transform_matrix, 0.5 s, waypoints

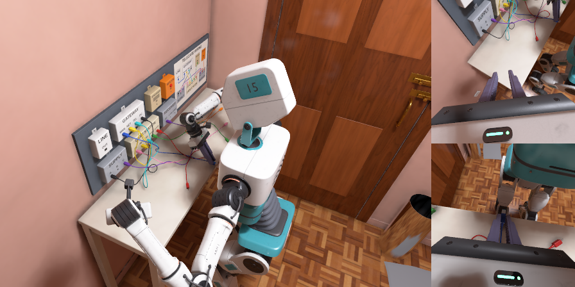R 282 -131 40, -53 -2 -84, -4 100 0, 14. L 330 419 234, 38 -45 -81, -77 -64 0, 31. Base. Camera -147 877 1117, 29 -70 -66, -90 -43 6
right matrix: -0.844 -0.038 -0.535 0.282 -0.031 0.999 -0.023 -0.131 0.535 -0.003 -0.845 0.040; gripper: 0.014
left matrix: 0.519 -0.768 0.376 0.330 -0.621 -0.641 -0.451 0.419 0.587 0.000 -0.809 0.234; gripper: 0.031
base: 0.000 0.000 0.000

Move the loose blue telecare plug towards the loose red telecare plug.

right matrix: -0.776 0.387 -0.498 0.295 0.326 0.922 0.209 -0.104 0.540 0.001 -0.842 0.046; gripper: 0.000
